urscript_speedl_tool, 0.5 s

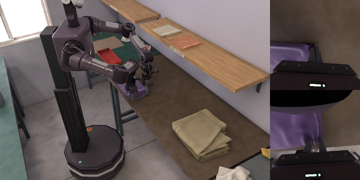R -97 1163 1489, 1 100 1, 44 1 -90, 21. L 15 1155 1540, 0 100 -1, 44 0 -90, 2. Base. Camera 1176, -4 59 80, 100 7 0

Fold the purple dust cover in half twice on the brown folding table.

speedl(in_tool([0.001, 0.007, 0.000, -0.04, 0.00, 0.00]), a=5) # right
rq_move(183) # right
speedl(in_tool([0.000, 0.000, 0.000, 0.00, 0.00, 0.00]), a=5) # left
rq_move(255) # left
set_base([0.000, 0.000, 0.000])
